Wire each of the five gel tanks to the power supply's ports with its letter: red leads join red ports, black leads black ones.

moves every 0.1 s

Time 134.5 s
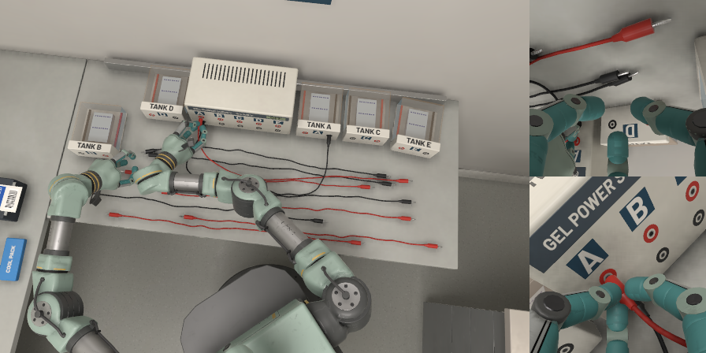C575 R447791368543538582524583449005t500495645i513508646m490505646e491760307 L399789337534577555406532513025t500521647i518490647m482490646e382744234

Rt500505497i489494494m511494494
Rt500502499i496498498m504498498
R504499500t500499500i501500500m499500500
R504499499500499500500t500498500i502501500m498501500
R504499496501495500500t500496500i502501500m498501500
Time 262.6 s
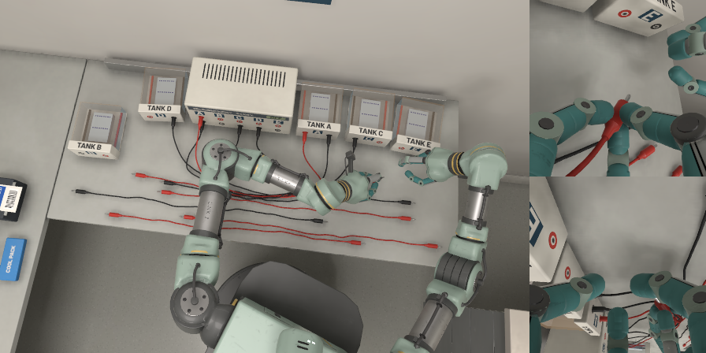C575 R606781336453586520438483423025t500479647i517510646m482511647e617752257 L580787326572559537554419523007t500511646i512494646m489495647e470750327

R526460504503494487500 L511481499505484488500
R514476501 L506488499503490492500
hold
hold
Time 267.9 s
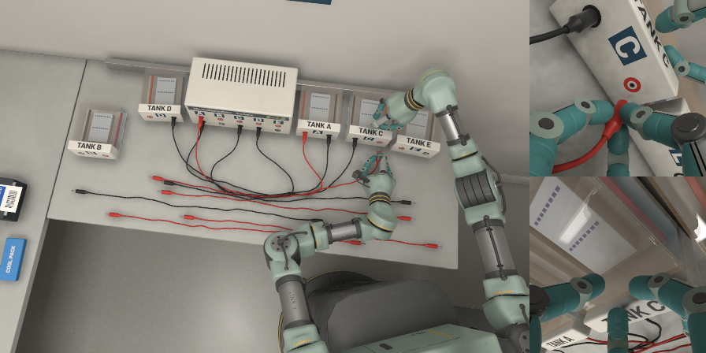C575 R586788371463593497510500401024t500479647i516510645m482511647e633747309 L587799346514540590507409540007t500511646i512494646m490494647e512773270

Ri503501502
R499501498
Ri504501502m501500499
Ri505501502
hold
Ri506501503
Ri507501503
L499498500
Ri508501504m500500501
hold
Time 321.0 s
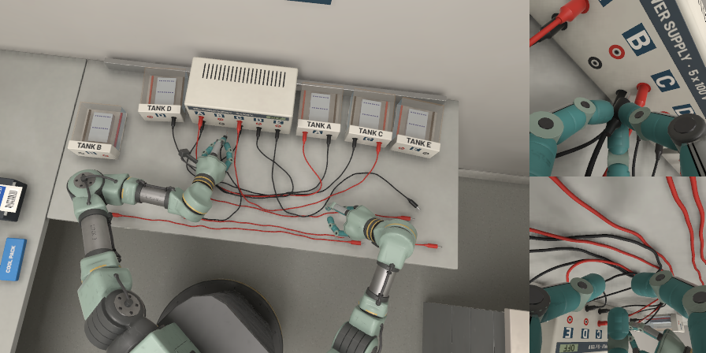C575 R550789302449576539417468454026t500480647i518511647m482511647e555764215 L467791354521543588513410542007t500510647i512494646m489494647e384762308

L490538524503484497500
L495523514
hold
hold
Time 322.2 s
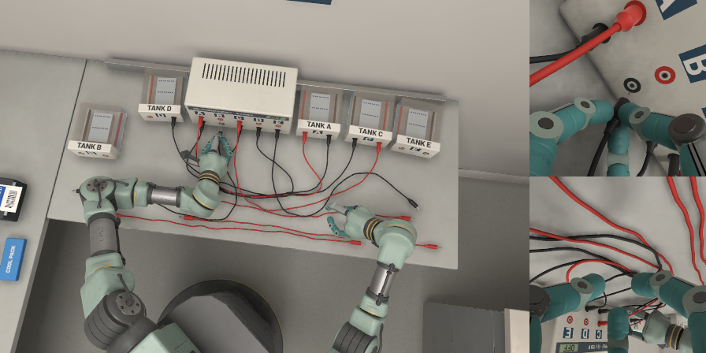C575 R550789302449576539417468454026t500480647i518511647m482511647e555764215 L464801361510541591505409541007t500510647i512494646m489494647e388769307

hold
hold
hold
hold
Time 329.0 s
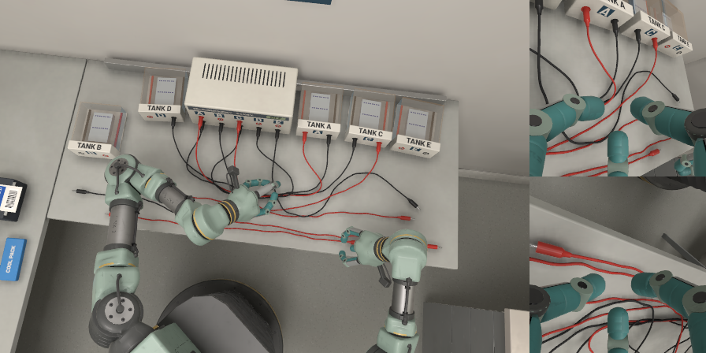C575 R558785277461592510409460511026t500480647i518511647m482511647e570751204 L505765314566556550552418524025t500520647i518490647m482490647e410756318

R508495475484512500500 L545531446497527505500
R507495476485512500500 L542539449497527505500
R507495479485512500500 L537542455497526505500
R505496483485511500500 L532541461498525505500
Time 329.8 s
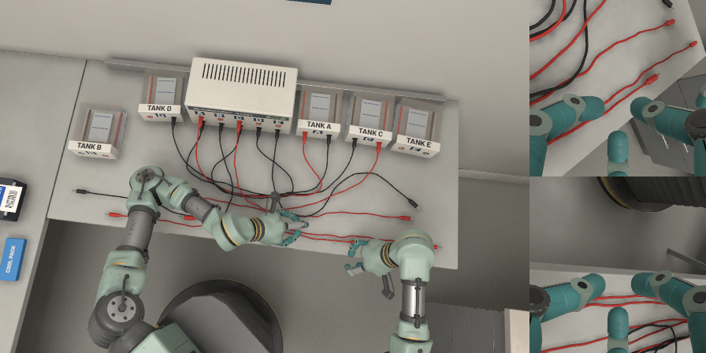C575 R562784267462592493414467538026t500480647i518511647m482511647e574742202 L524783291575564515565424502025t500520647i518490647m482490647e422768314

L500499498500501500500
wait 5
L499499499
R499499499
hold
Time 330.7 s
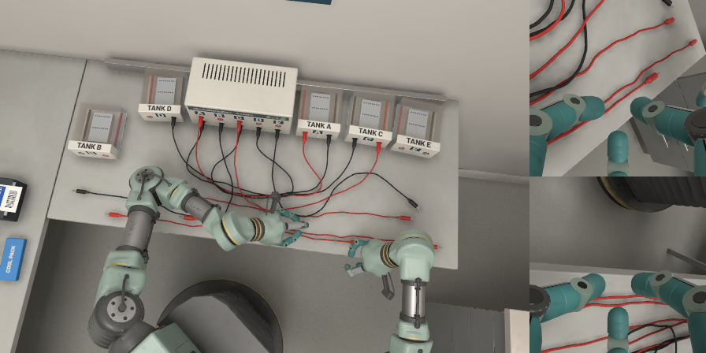C575 R562784267462592493414467538026t500480647i518511647m482511647e574742202 L524784291575564515565424501025t500520647i518490647m482490647e421768314

hold
hold
B504496503
B512489509
R501499499 B521481517
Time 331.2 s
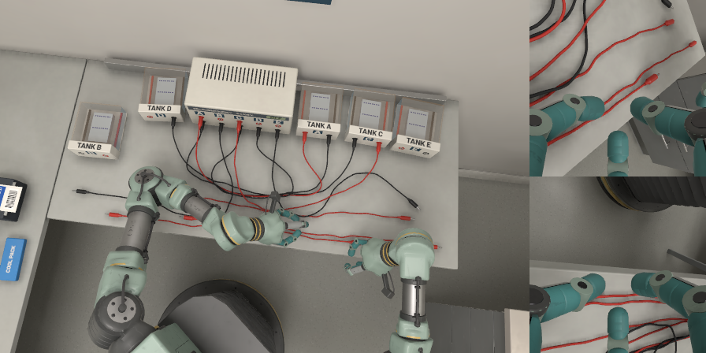C575 R562783267462592493413467538026t500480647i518511647m482511647e577742203 L524783291576564515564423502025t500520647i518490647m482490647e422768314

B529473524
B536467530
B543461534
B548458538
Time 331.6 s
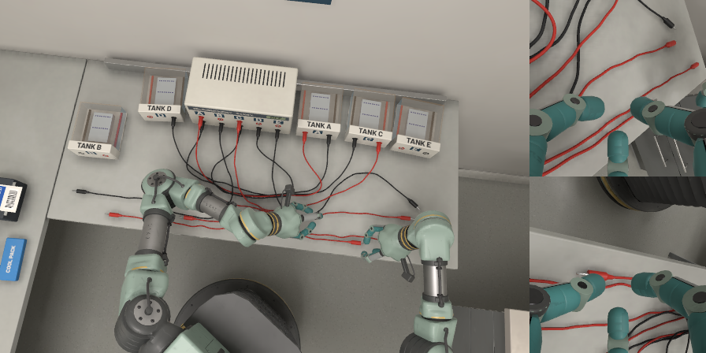C575 R573784276463592490411467531026t500480647i518511647m482511647e593742214 L534784297574564520564424506025t500520647i518490647m482490647e432768312

B551455540
L499499499 B553454542
B553454542
B551455541
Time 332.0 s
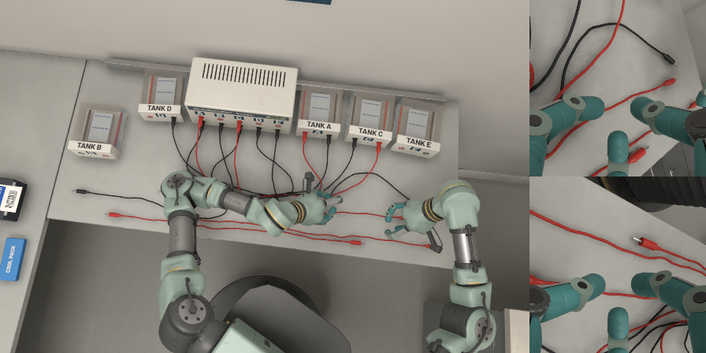C575 R592784294464592486408467519026t500480647i518511647m482511647e617742233 L550784310571564530563424515025t500520647i518490647m482490647e445768311

B547458538
B543462534
B537467530
B529473524
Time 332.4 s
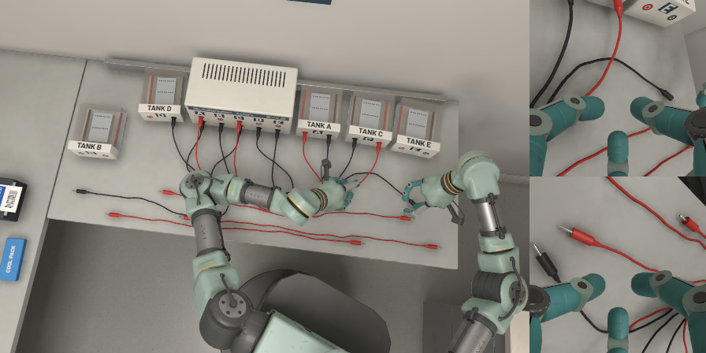C575 R605784309466592482406467510026t500480647i518511647m482511647e636742251 L562784320567564537561424521025t500520647i518490647m482490647e456768311

B521480518
B512489510
hold
hold
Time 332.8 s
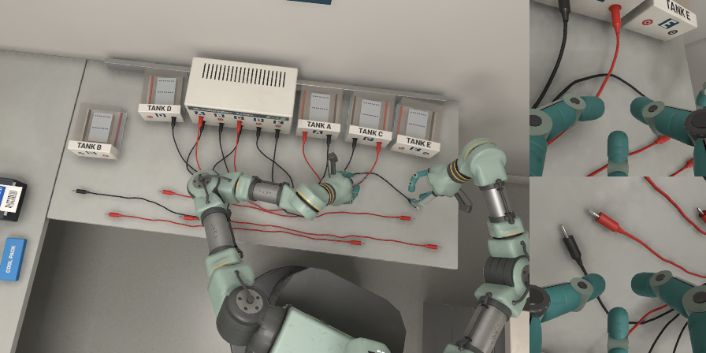C575 R609784314466592481406467507026t500480647i518511647m482511647e642742257 L565784324566564539561424523025t500520647i518490647m482490647e460768311

hold
hold
hold
hold
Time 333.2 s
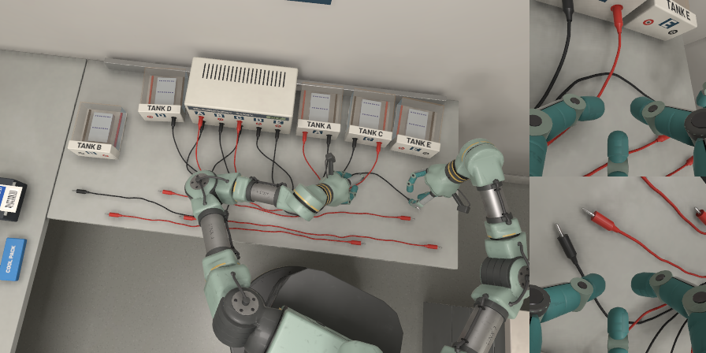C575 R608783314467592481406467507026t500480647i518511647m482511647e642742257 L564784324566564539560424523025t500520647i518490647m482490647e460768311

hold
hold
hold
hold
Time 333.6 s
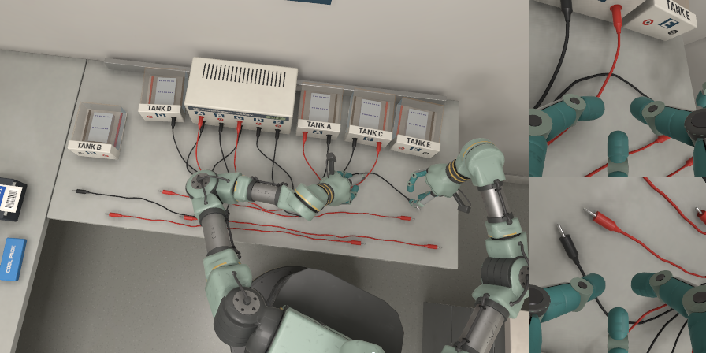C575 R608784314466592481406467507026t500480647i518511647m482511647e642742257 L564784324566564539560424523025t500520647i518490647m482490647e460768311

hold
R504501494496503499500 L513502491499507501500
R509504489492506497500 L526505482498514502500
R514507482489509495500 L540509473497520503500
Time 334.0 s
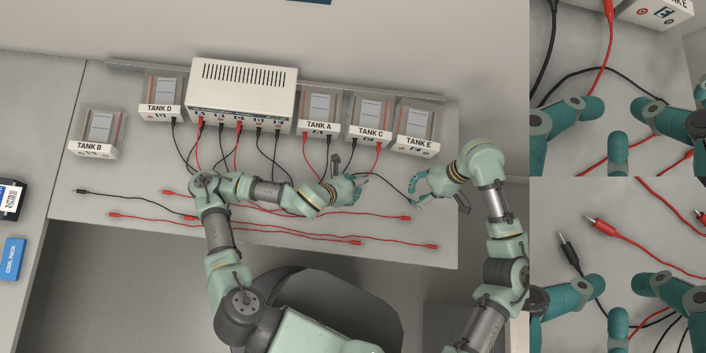C575 R609784313467592478406469511026t500480647i518511647m482511647e642741257 L568785322568565533563425519025t500520647i518490647m482490647e462768312

R518509479487510495500 L548511469496522504500
R519512476487511495500 L552512467496523504500e547506507
R519514476486511495500 L553513466496523504500e550506505
R518516476486511495500 L552514466496523504500e551507502
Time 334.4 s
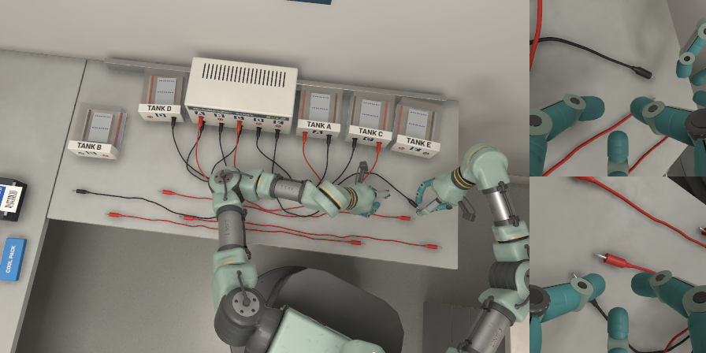C575 R615788307469590470406476524026t500480647i518511647m482511647e645740255 L582789313571569516568428508025t500520647i518490647m482490647e475770314

R515518478486511495500 L551517467496523503500
R511520482488510495500 L545521472496521503500
R506521486490508496500 L537525478496518502500
R502516491 L524520486498512502500
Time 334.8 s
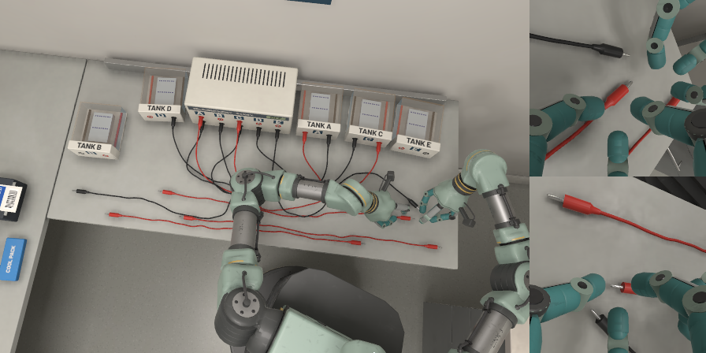C575 R619794301470587461409485538026t500480647i518511647m482511647e646741253 L598796304570572496572430495025t500520647i518490647m482490647e488772314

L513512492499507501500
R499503497499501499500 L505504496
hold
hold
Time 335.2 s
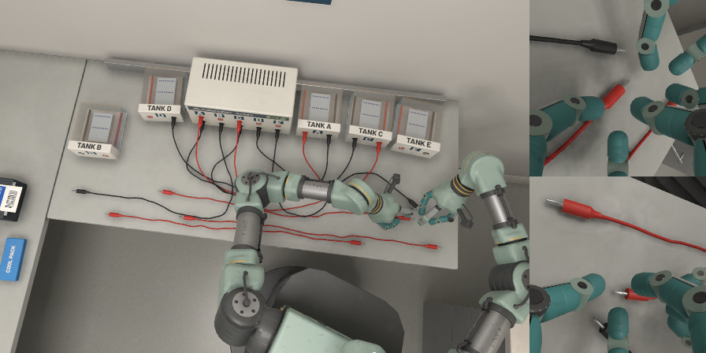C575 R619796300470587460409487539026t500480647i518511647m482511647e646742253 L600798302569572493572431492025t500520647i518490647m482490647e492773313

hold
R496506495 L503505499
R493512491 L507510498
R492516488499499500500 L509514498500499500500
R492515489 L510513498
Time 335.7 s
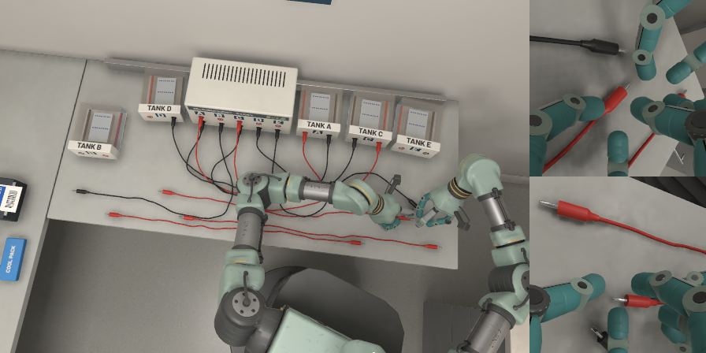C575 R618799298470587460409487539026t500480647i518511647m482511647e647744252 L601801302569572492572431492025t500520647i518490647m482490647e493774312

R495513492 L509511498500499499500
R496511495 L508509498
R498509498 L507508498
R499507499 L506506498t500495500i496502500m504502500
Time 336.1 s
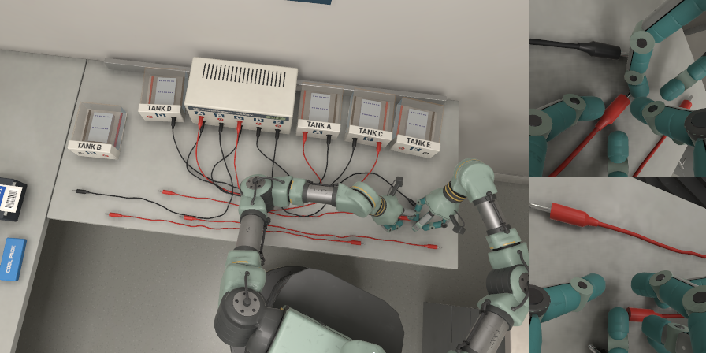C575 R617803296471586459409487538026t500480647i518511647m482511647e647747251 L604804302569572493571430493025t500520647i518490647m482490647e495777311

R499504499 L504505499
L502503499t500494500i496502500m505503500
Rm499500500 L500502499t500494500i495503500m505503500
L499502499t500494500m505502500
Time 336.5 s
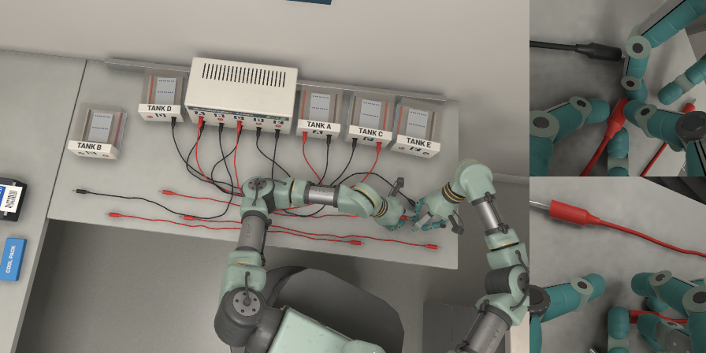C575 R616804296471586459409487538025t500480647i518511647m483510646e646748251 L605806302569572493571430493015t500514647i514492647m486492647e496777310

Lt500498500i496502500m505502500
Rm498500501 Lt500497498i498501499m502501499
Lt500492496i493504496m507504496
Rm498500501 Lt500488493i488506492m513506492
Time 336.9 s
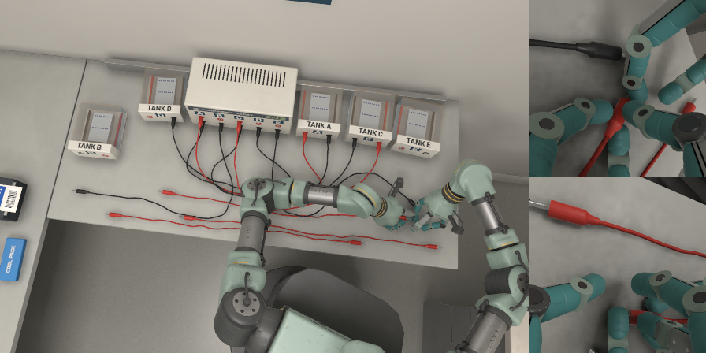C575 R616804296471586459409487538024t500480647i518511647m483510646e646748251 L605806302570571493571430493010t500513647i512494647m488494647e496778310

Lt500486493i485508491m516508490
Rm497501501
hold
Rm497501501 Li486507492
R501498499 L498499500
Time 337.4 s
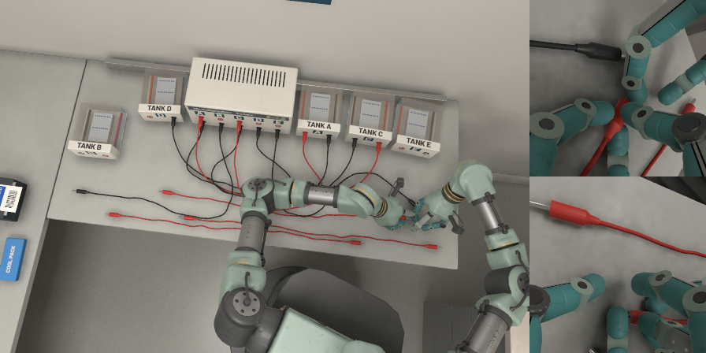C575 R616804296471586459409487538025t500480647i518511647m483510646e646748251 L606806302570571493571430493008t500511646i511494646m489494646e496778310

R508493499 L498490500
R517487498m496501502 L498479500
R523482498m499501501 L499470499e506484509
R524481497m501500500 L500467499e507483510
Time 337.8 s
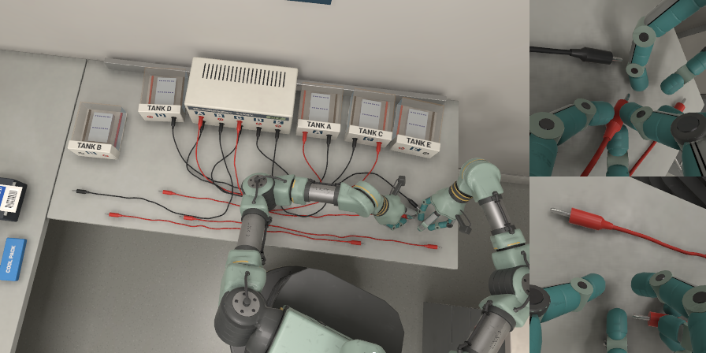C575 R621801296471586459409487538027t500480647i518511647m480511648e648746251 L605801302570572493571430493008t500511646i511494646m489494646e496775312

R518485498m502500499 L499475498
L499484499
hold
L499496500
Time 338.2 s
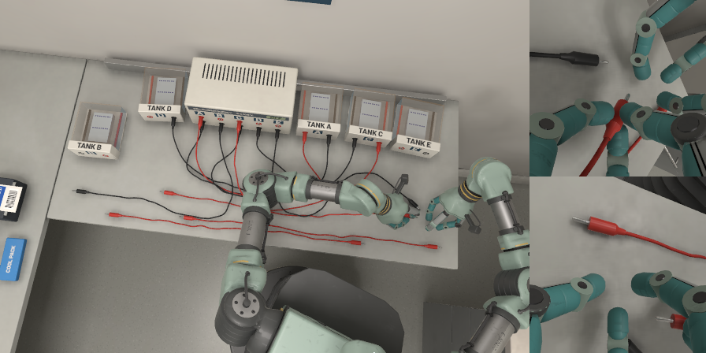C575 R625799296471586459409487538026t500480647i518511647m482511647e649743250 L605796302569572493571430493008t500511646i511494646m489494646e497772313

Lm515510491
hold
hold
Le500488506
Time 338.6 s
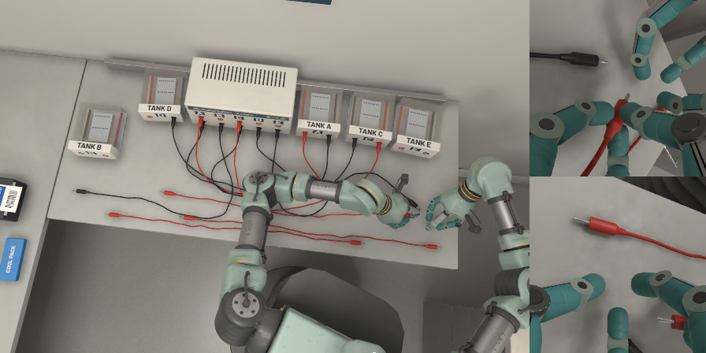C575 R625799296471586459409487538026t500480647i518511647m482511647e649743250 L605796302569572493571430493008t500511646i511494646m489494646e497772314

Le498475513
Le497463518
Le498457519
Le500454518
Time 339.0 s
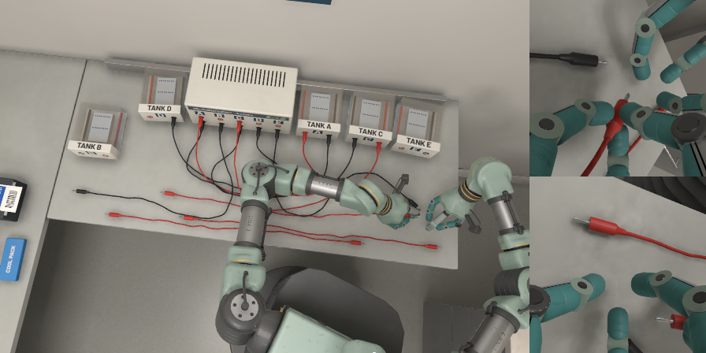C575 R625799296471586459409487538026t500480647i518511647m482511647e649743250 L605796302569572493571430493008t500511646i511494646m489494646e496763318

Le501452517
Le504454514
Le506453512
Le507452510
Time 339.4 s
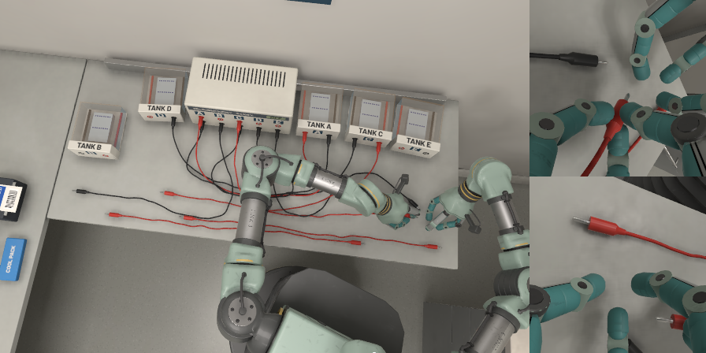C575 R625799296471586459409487538026t500480647i518511647m482511647e649743250 L605796302570571493571430493008t500511646i511494646m489494646e496750323

Le509457507
hold
hold
hold
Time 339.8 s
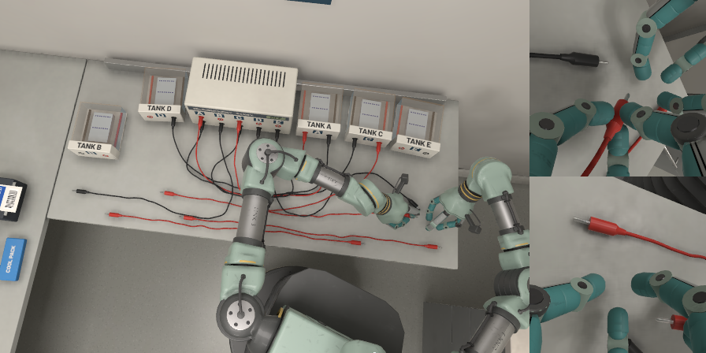C575 R625799296471586459409487538026t500480647i518511647m482511647e649743250 L605796302570572493571430493008t500511646i511494646m489494646e498739324

hold
hold
R501493501504505501500 L498495501500496499500
R504488503507511502500 L498491505501492497500
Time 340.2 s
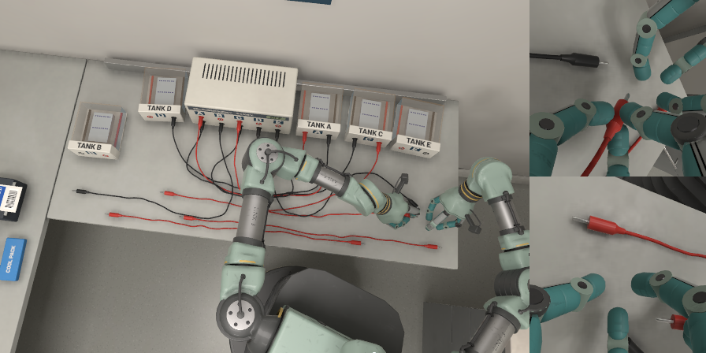C575 R625798297470587461409486540026t500480647i518511647m482511647e649743250 L605795302570571494571430494008t500511646i511494646m489494646e498739324

R507482506509516503500 L497486508502488496500
R508479508510519504500 L496483511502486495500
R509476510510519504500 L496481513502486494500
R509475511511520505500 L495480514502486494500
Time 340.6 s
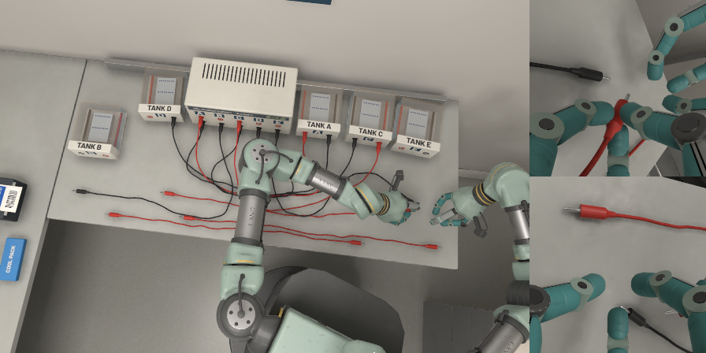C575 R627792300460589476419478554026t500480647i518511647m482511647e655742244 L604791306573568505568427502008t500511646i511494646m489494646e495741324

R508475512511520504500e513502482 L496480513502486494500
R508476511511520505500 L496481512503486494500
R507479509511519504500 L496483511503485494500
R506482507510518504500 L497486509503486494500
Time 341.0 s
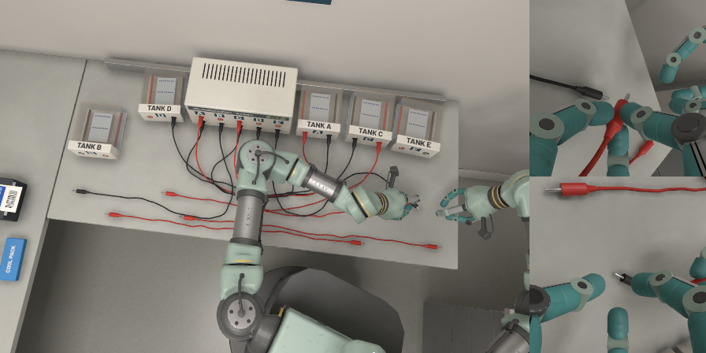C575 R629786303454588493431469565026t500480647i518511647m482511647e660743237 L604786310575564516563423509008t500511646i511494646m489494646e493743324

R504487504508514503500 L497490506
L498493503501494497500
hold
L499498500
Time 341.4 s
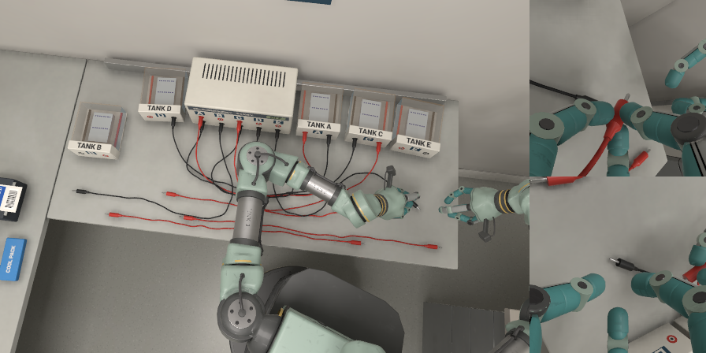C575 R630784305451587504440463571026t500480647i518511647m482511647e662744233 L603784312576561524559421513008t500511646i511494646m489494646e493745324

hold
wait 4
R498499499 L498500499
hold
hold
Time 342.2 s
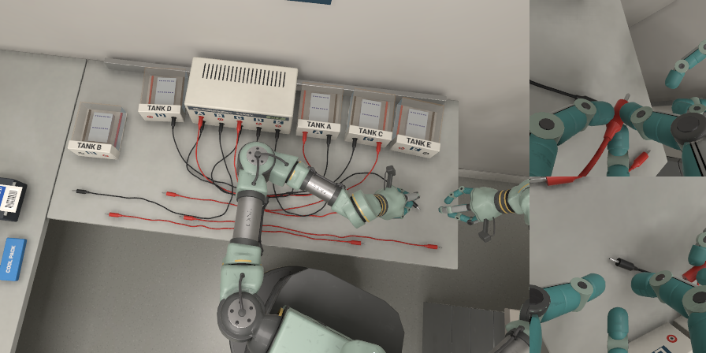C575 R630784305451587505440463571026t500480647i518511647m482511647e662744233 L603784312576560524559420513008t500511646i511494646m489494646e493745324

hold
hold
B500498503
B501493513
B502485528
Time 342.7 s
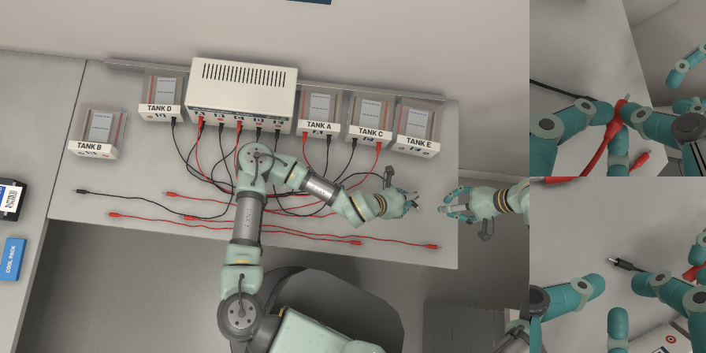C575 R630784305451587504440463570026t500480647i518511647m482511647e663744234 L603784312576560524559420513008t500511646i511494646m489494646e493745323

B503476544
B503469556
B504464566
B505461573
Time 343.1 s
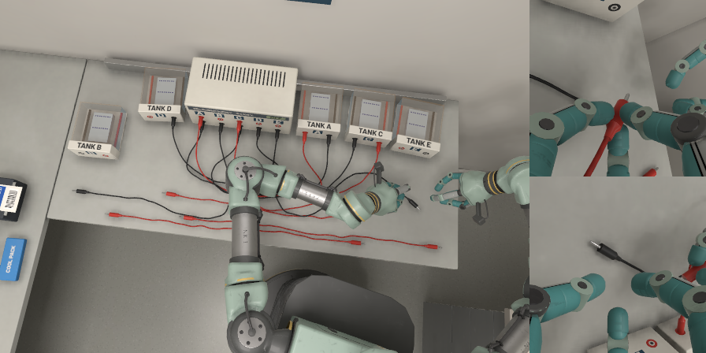C575 R624784316451587497430463560026t500480647i518511647m482511647e668744249 L596784318571560536556420522008t500511646i511494646m489494646e486745312

B506459577
B506459577
B506460574
B506464568
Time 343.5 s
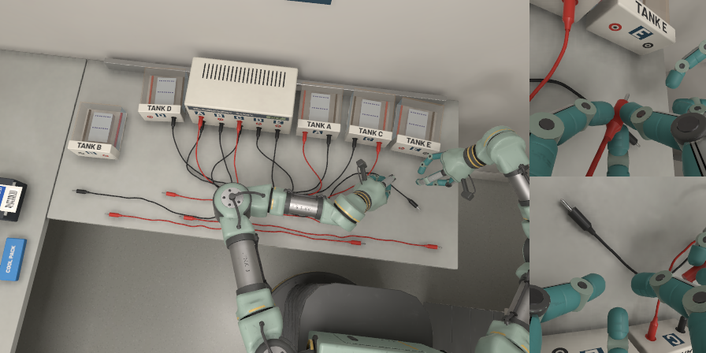C575 R614784328453587486418462544026t500480647i518511647m482511647e670744273 L586784325562560550550420534008t500511646i511494646m489494646e479745295

B504469558
R498498499 B503475545
B502483531
Lt500489494i486506492m516510489 B501491516
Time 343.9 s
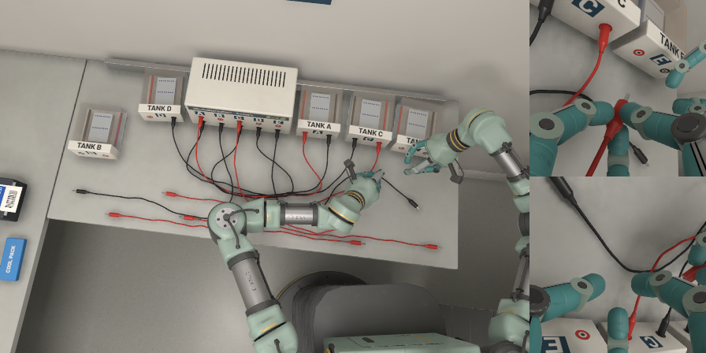C575 R606784335455587480413462532026t500480647i518511647m482511647e669744288 L579784328554560558545420540008t500511646i511494646m489494646e477745284

hold
hold
hold
hold
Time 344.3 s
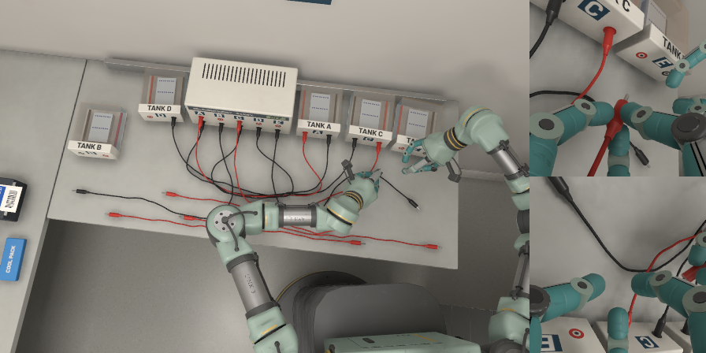C575 R605783336455587480413463531026t500480647i518511647m482511647e669744289 L578784328554560559545420541008t500511646i511494646m489495646e477745283

hold
R501497510501503501500 L510503502502493498500i486507492m515509490
R501495521502505502500 L521506505505487496500
R502492534503508503500 L533510508506481495500
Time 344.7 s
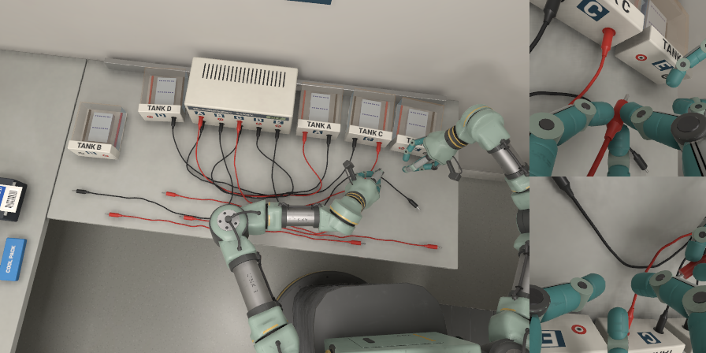C575 R606783338454587481414462533026t500480647i518511647m482511647e669744290 L580785328552559562542419542008t500511646i511494646m489495646e480748284

R503491541503509504500 L540511511508478494500
R504491545503510504500 L543513512508477494500
R504492546504510504500 L543515513508477493500
R503494547504510504500 L542517514508477493500
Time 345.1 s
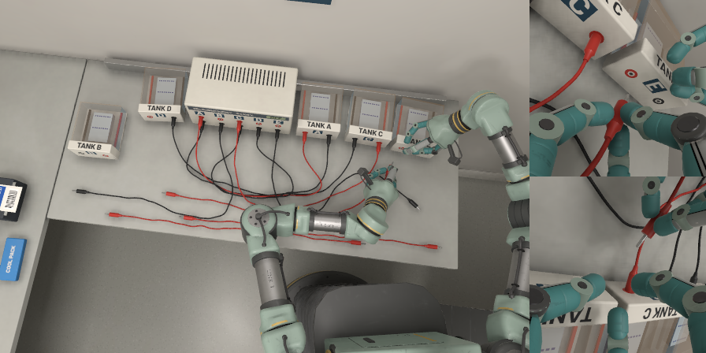C575 R607781351449585488419457540026t500480647i518511647m482511647e662742293 L592789333539551577527414543008t500511646i511494646m489495646e499761286

R503497546504509504500 L538520516508477493500
R502505538503508503500 L531524517508480494500
R502512527503507503500 L522526518506483496500
R500516515 L513520513505489497500
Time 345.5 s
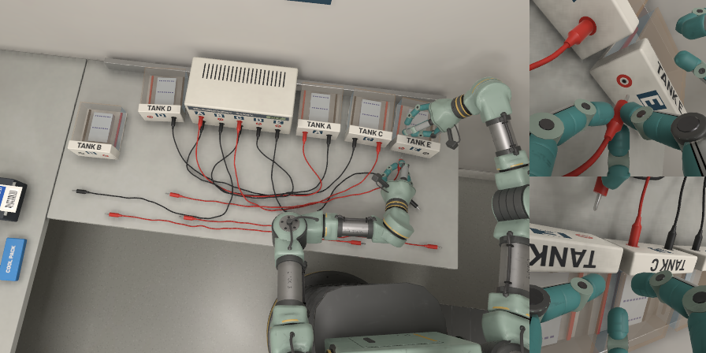C575 R607782365445583495424453545026t500480647i518511647m482511647e651739298 L602796339524543587512410541008t500511646i511494646m489495646e518772283

R500517506 Li487508492m516508491
R499515501
R499513499
R498508498
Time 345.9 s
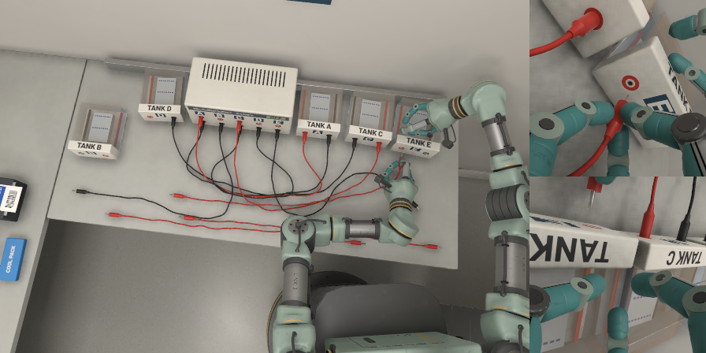C575 R607787367444583497426451546026t500480647i518511647m482511647e649741298 L604799341520540589509408539008t500511646i511494646m489494646e522774281

hold
R499503497t500497501
L499499500
Rt500495502
hold
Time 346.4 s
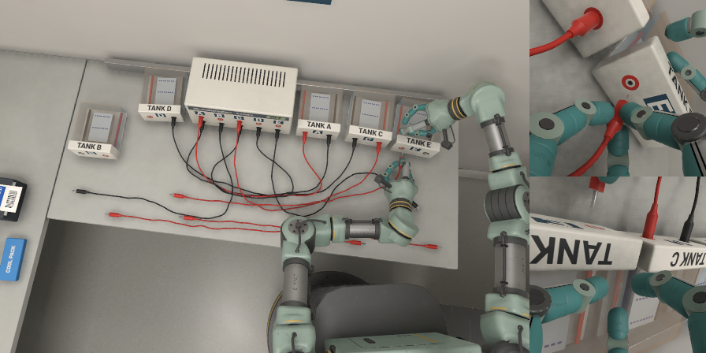C575 R607788367444583497426451546024t500483645i518511647m482511647e648742298 L604799341520540589509408539008t500511646i511494646m489494646e522774281

Rt500494503
Rt500493503
L499498500
Rt500492503 L498498501
hold
Rt500491504
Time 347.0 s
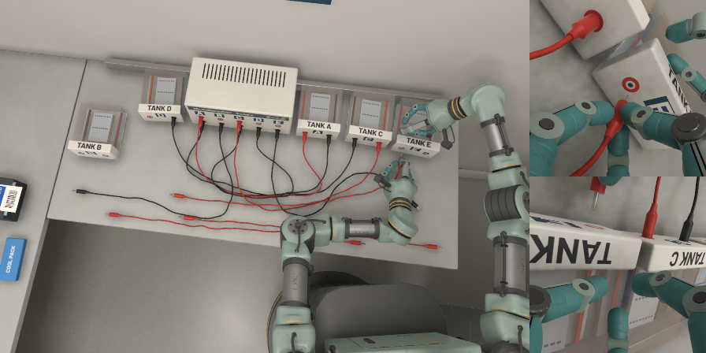C575 R607788367444583497426451546024t500482646i518511647m482511647e648741298 L604799342520540589509408539008t500511646i511494646m489494646e522774281

hold
Rt500490504
Rt500490503
hold
R499504497t500489503 L499499500500499500500
R500506497 L499500502501499500500
R500507497 L500500504502498499500
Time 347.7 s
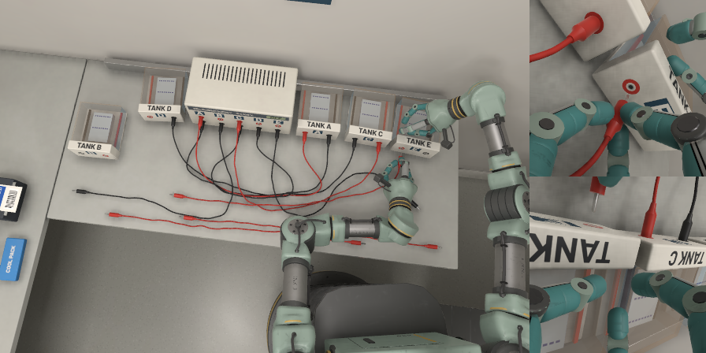C575 R607787367444583498426451546025t500481646i518511647m482511647e648741298 L603799342519540590509408539008t500511646i511494646m489494646e522774281

Rt500489504 L500500505503498499500
Rt500488504 L500500506
R500506497 L499500507
Rt500487505 L500500507
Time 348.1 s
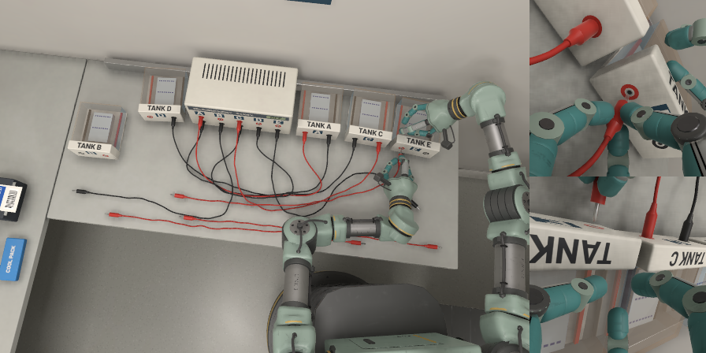C575 R607788367444583498426451546024t500482645i518511647m482511647e648741298 L604799344518538591508407537008t500511646i511494646m489494646e523774281

Rt500486505 L501499507
L501499507
Rt500485505 L501498507
L501498507
